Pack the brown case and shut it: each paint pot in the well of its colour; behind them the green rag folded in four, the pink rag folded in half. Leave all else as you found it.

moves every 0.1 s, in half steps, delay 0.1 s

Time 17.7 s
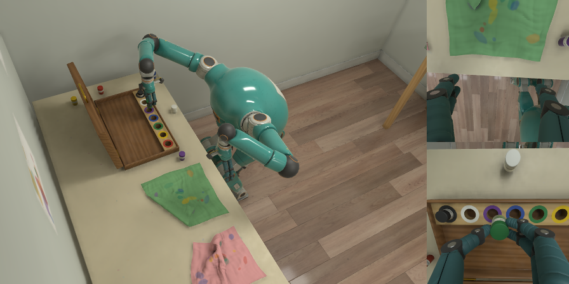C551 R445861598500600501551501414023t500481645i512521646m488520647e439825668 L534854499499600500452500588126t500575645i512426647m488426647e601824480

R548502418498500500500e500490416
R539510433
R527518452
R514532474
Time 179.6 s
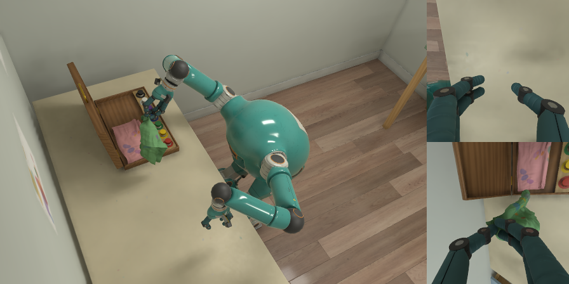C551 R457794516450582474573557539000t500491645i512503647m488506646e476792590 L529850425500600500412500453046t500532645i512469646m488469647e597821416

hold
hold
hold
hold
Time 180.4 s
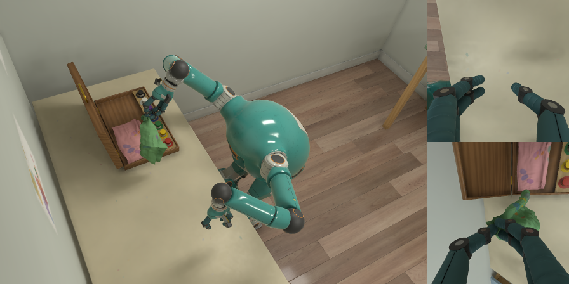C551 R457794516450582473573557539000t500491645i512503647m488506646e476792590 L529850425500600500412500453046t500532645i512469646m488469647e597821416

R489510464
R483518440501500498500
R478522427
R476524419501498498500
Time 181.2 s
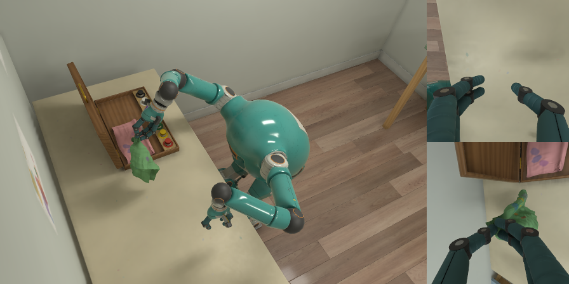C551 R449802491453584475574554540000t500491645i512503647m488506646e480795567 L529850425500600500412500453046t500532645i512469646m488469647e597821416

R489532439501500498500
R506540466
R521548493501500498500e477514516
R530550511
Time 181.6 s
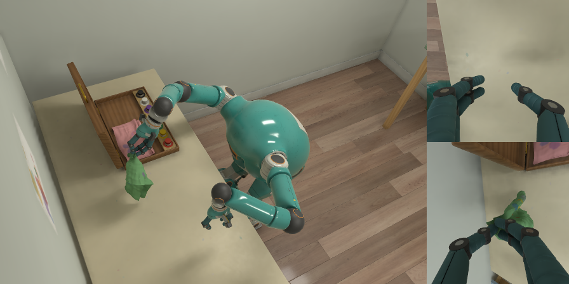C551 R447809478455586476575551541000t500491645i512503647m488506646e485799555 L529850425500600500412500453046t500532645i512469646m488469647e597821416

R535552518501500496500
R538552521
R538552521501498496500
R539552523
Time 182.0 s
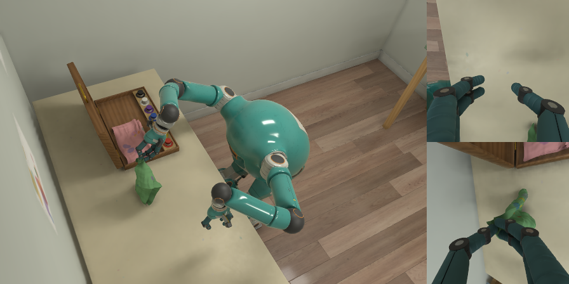C551 R454820481456587476576550541000t500491645i512503647m488506646e477802563 L529850425500600500412500453046t500532645i512469646m488469647e597821416

R539552523503500495500
R541552523e483512521
R543552524m500498499
R544550526501500498500
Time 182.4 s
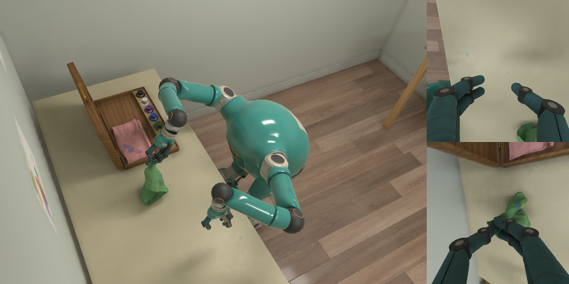C551 R464833487458588477577548542000t500491645i512503647m488506646e471807570 L529850425500600500412500453046t500532645i512469646m488469647e597821416

R543552524
R543550522501500498500
R543550524
R543550524501500498500
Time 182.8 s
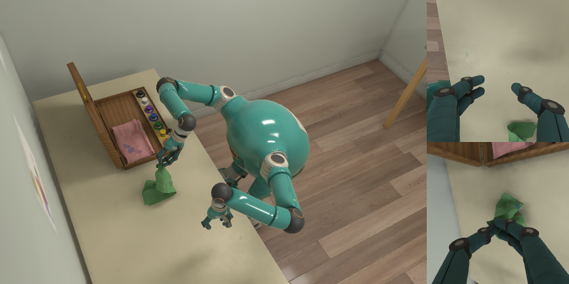C551 R473843491459588478578547542000t500491645i512503647m488506646e469810572 L529850425500600500412500453046t500532645i512469646m488469647e597821416

R543552524e493510506
R543552524501500498500
R543550524501500498500
R543552524
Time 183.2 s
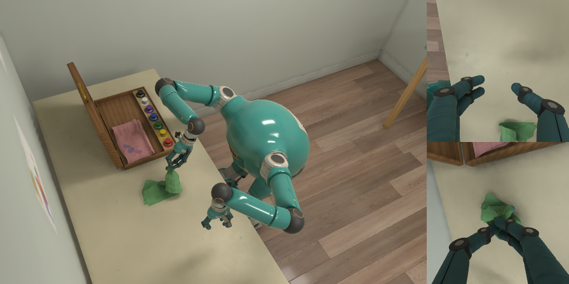C551 R483855497460589478578546542000t500491645i512503647m488506646e467813573 L529850425500600500412500453046t500532645i512469646m488469647e597821416

R543552524501500498500
R543550524
R543550524501500498500
R543548524
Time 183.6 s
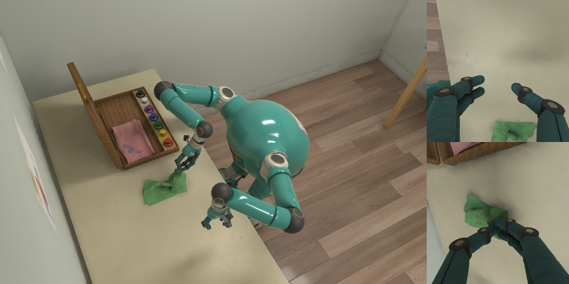C551 R492865502460589479578545543000t500491645i512503647m488506646e466816571 L529850425500600500412500453046t500532645i512469646m488469647e597821416

R541544525501500498500e502508485
R538534521
R534526520
R533522518
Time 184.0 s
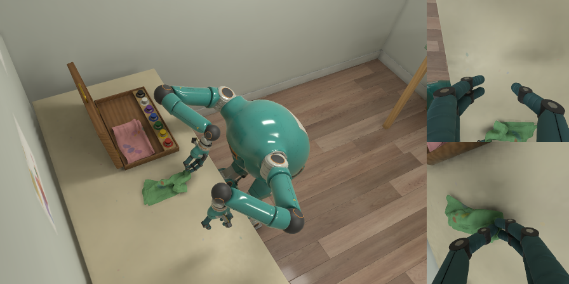C551 R502875507461590479579544543000t500491645i512503647m488506646e467818567 L529850425500600500412500453046t500532645i512469646m488469647e597821416

R533520518
R532516519
R527514516
R516508508
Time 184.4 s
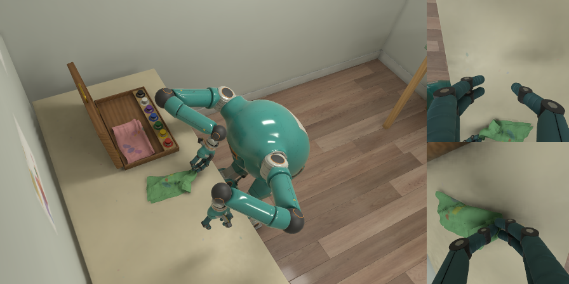C551 R508879511461590479579544543000t500491645i512503647m488506646e468819563 L529850425500600500412500453046t500532645i512469646m488469647e597821416

hold
hold
hold
Rt500503498i500497498m500499499 L494502516t500496500i500505500m500505500
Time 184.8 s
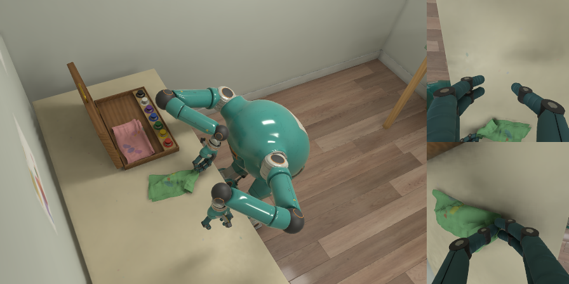C551 R510880512461590479579544543000t500491645i512503647m488506646e468819562 L529850425500600500412500453046t500532645i512469646m488469647e597821416

R500498502t500498499i500505499m500505500 L486506534
R505486503t500491500i500513500m500511501 L479508549t500496500i500505500m500505500
R507470504t500489501i500515500m500512501 L475510556t500496500i500505500m500505500
R509454504i500512500 L474510560t500496500i500505500m500505500
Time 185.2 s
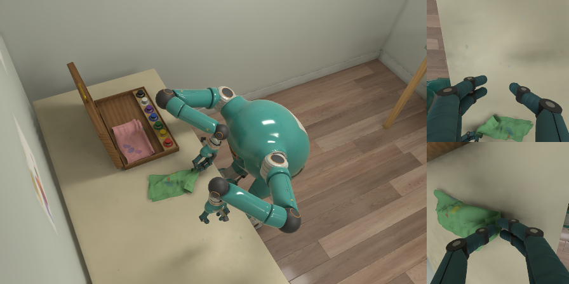C551 R511877512461590479579544543012t500484645i512512646m488514646e469817562 L525852435500600500412500453035t500527645i512475646m488475647e592820416

R507444504i500507500 L474510560t500496500i500505500m500505500
R503434503 L474510560t500496500i500505500m500505500
R496430499501500498500t500496500i500505500m500505500e508462525 L474510560t500496500i500505500m500505500e461488508
R481442490502500493500t500491500i500509500m500510500 L474510560500498500500t500496500i500505500m500505500
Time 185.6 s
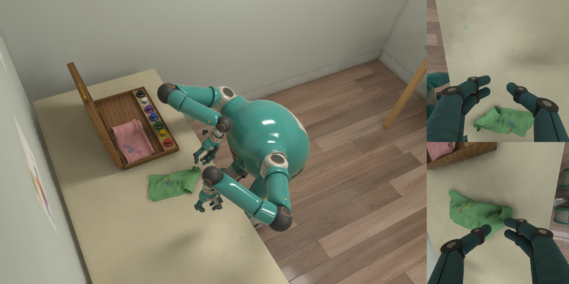C551 R512865513462590479579543543022t500480645i512519646m488519646e471812564 L520854446500600500412500453026t500523645i512480646m488480647e585820417

R463464484505500488500 L473510558t500496500i500505500m500506500
R438490476508500484500 L473512558t500496500i500505500m500506500
R420506470512500481500m500502500 L474510560t500496500i500505500m500506500
R411514465513500476500 L474510560t500496500i500505500m500506500
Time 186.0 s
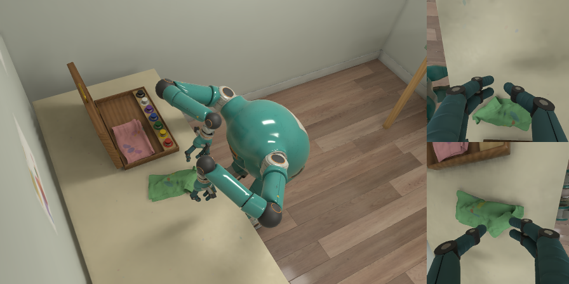C551 R502859509472594484583533545039t500471645i512527646m488528646e468812571 L514856459500600500412500452015t500518645i512486647m488487647e575817419

R406514462512500474500 L474510560t500496500i500505500m500506499
R404516462512500474500e485536506 L473510558t500496500i500505500m500506499e452488522
R404516464513498476500e494526491 L473510558t500496500i500505500m500505500
R413518466511498479500 L474510560t500496500i500505500
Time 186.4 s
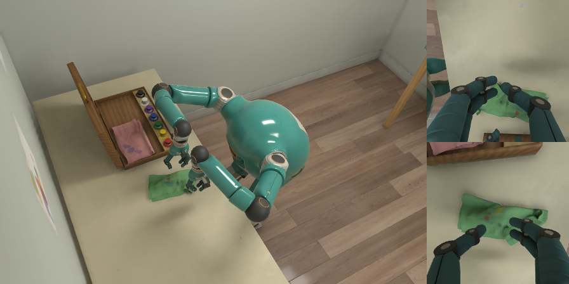C551 R479863501494600495588508548040t500471645i512528646m488528646e463823574 L508859474500600500412500453003t500513645i512492647m488494646e562815425

R427522471510500481500 L474510560t500496500
R452532481505500488500 L473510558t500496500
R475536490503500495500 L475512558t500496500
R490528494 L477520557t500498500
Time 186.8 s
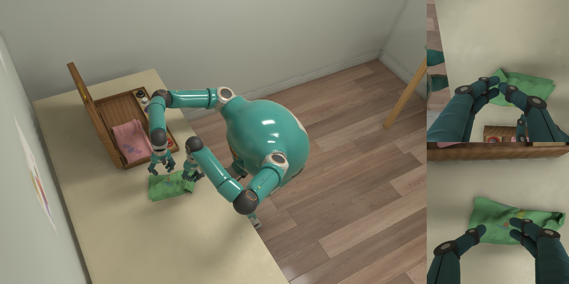C551 R468869497505600500588496548040t500471645i512528646m488528646e462829570 L502861487500600500412500452000t500508645i512496647m488496647e550814432

R497512497 L480530550t500498499i500503499m500503499
R500504500 L484542535500498500500t500495497i500506497m500506497
L491546521t500492496i500508497m500508497
L496532509t500495498i500505498m500504498
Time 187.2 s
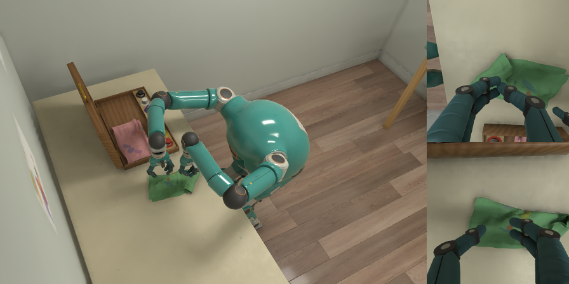C551 R468871497504600500588496548040t500471645i512528646m488528646e462830569 L499868495500600500412500452000t500506644i512498646m488498646e544816436

L500514502t500499500i500501500m500501500
L500504498
hold
Lm500501499
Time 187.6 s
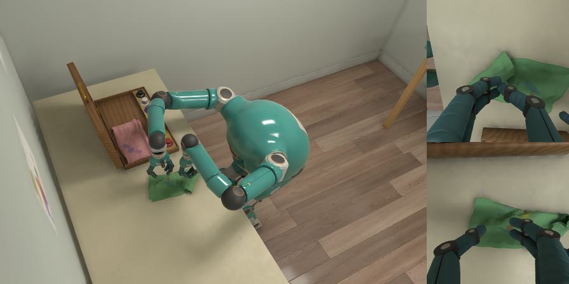C551 R468871497504600500588497548040t500471645i512528646m488528646e462830569 L499871496500600500412500452000t500507645i512498646m488498646e542818436

hold
R500502500500500498500 L500502500
R500516500499500496500 L496516499e500500500
R500532500500500494500 L489532499
R500542500500500494500 L487542499
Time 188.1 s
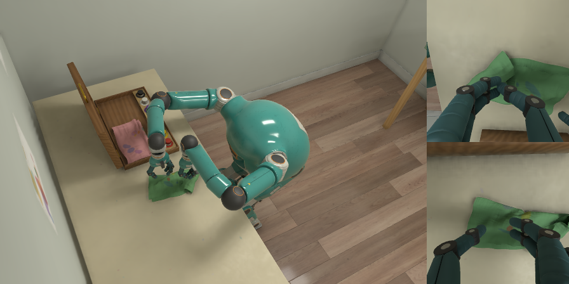C551 R468873497506600500588495548040t500471645i512528646m488528646e462831570 L498874496500600500412500452000t500507645i512498646m488497646e542818436

R500544500500500494500 L489546499
R500542500499500496500e495516505 L494544500
R500536500500500498500 L498536500m500503499
R500522500 L500524500t500496498i500504498m500505498
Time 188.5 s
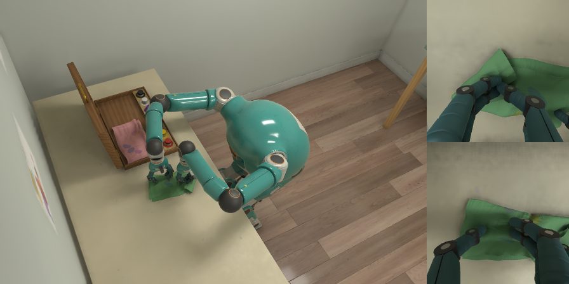C551 R468882496510600500587492548040t500471645i512528646m488528646e461836570 L496883496500600500412500452000t500507645i512498646m488497646e540822436

R500510500 L500510500
Li500503499m500503499
R500508500
hold
Rt500499501
Rt500498501
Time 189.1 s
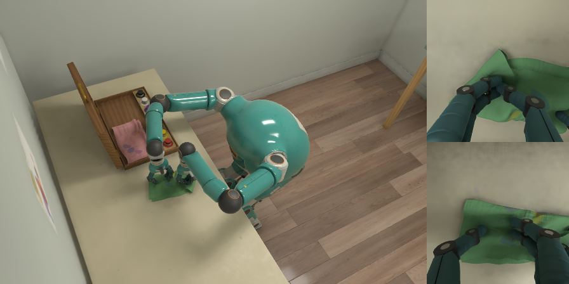C551 R468884496509600499587492548039t500472645i512528646m488528646e460837571 L496885496500600500412500452000t500506644i512499646m488499645e540824436

hold
R500506502 L502504500
L512504497
Rt500498501 L524504496
R500506500501500498500 L538504495
L546502493
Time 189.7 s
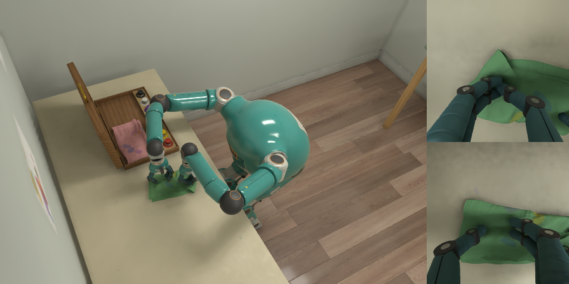C551 R468883496509600499587492548039t500471645i512528646m488528646e460837571 L501885495499600500412500452000t500506644i512499646m488500645e543824433

L549502492
Rt500497501 L548504492
L540504494
L532504494
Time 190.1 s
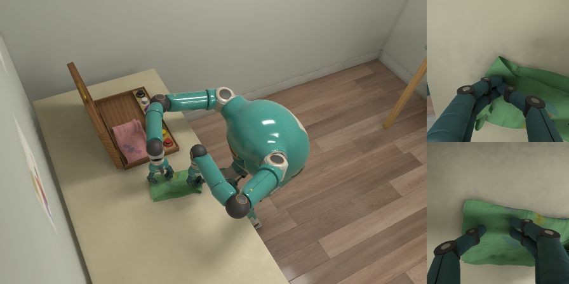C551 R468883496510600499587492548039t500472645i512528646m488528646e460837571 L509885494499600500412500452000t500506644i512499646m488500645e547823430

L519504495
hold
hold
hold
R500488500t500501501i500497500m500497500 L502488500t500496498i500503499m500503499
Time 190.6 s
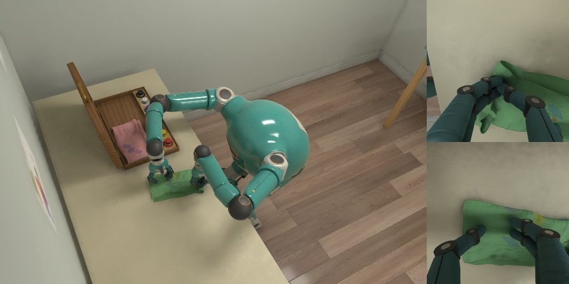C551 R468883496510600499587492548039t500471645i512528646m488528646e460837571 L512885493500600500412500452000t500506644i512499646m488500645e549823429

R500468502t500503500 L500472500t500494498i500504499
R512450505498504500500t500509498i500495499m500495499 L495456497500502500500t500500499i500497499m500497500e509474504
R526446514497508503500t500512496i500493498m500492498 L486448493502504501500t500512501i500487500m500486501
R549460525493516504500t500499500i500500501m500500501 L469458485505508503500t500517501i500483500m500482501
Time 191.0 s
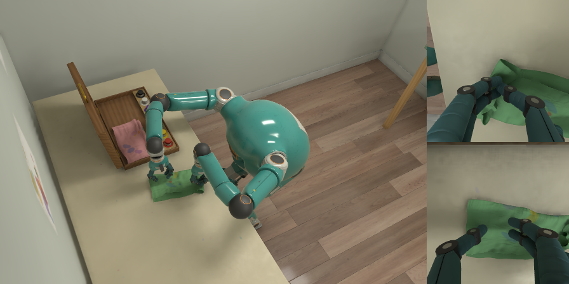C551 R470876497509600498588492546030t500476645i512524646m488524646e461832572 L512878493500600500412500453000t500507644i512497646m488499645e551819429

R566478533491522504500m500502501 L451474477507514502500t500518501i500480501m500480501
R565490535491522504500t500494502e495480538 L437486470509518502500m500485501
R554492528493518504500i500502500e497482530 L432490467509520504500m500491500
R533496516497510503500m500501500 L441492471507516504500i500496500
